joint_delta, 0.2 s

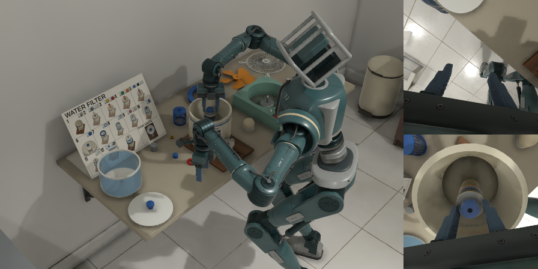R joints 106 12 -96 88 -75 88 -38, 444 10 913, 0 0 -100, -93 -38 0, 42. L joints 96 87 -79 119 99 -104 33, 339 398 925, 1 0 -100, 0 -100 0, 64. Torso joints 271. Base. Camera -133 1730 2297, 26 -72 -64, -94 -34 0

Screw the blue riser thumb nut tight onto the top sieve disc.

R484502519499486514235500 L500500500500500500500500 B500500500
